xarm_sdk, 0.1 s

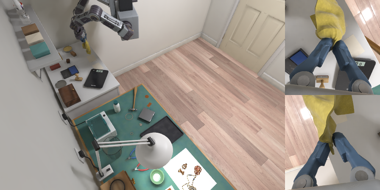R 408 -83 223, -9 49 -87, 98 20 1, 1. L 408 14 281, -12 -21 -97, -86 51 0, 2. Base. Camera 214 1382 1182, -15 -57 -81, -97 26 -1
right.set_servo_cartesian([408.0, -82.5, 222.9, 179.4, -29.9, 101.8])
right.set_gripper_position(15)
left.set_servo_cartesian([407.5, 14.0, 280.6, -179.7, -14.0, -120.7])
left.set_gripper_position(21)
base.move(0.0, 0.0, 0.0)

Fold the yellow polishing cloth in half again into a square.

right.set_servo_cartesian([414.1, -105.8, 230.6, 179.3, -21.4, 103.4])
right.set_gripper_position(4)
left.set_servo_cartesian([404.8, -2.5, 276.6, -180.3, -13.6, -108.6])
left.set_gripper_position(58)
